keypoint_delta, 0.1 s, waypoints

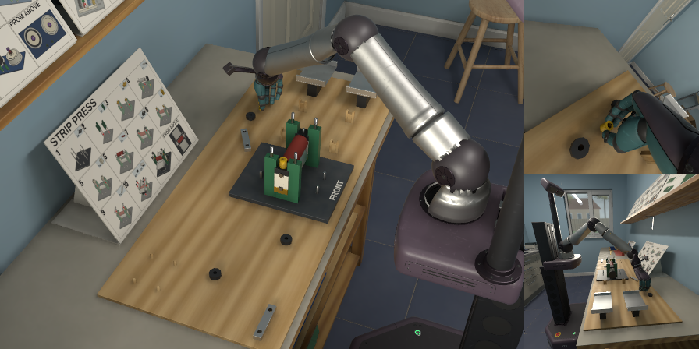R -1 1207 1688, 0 100 0, 3 0 100, 13, tips 15 33 124, 21 61 126, 4 61 125, -12 56 122, -28 58 109. Base. Camera 1237, 0 66 75, 100 0 0

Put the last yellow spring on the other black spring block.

R500483500501501511500501486t500503499i500497499m500500500r500499500l500499500 B500500500
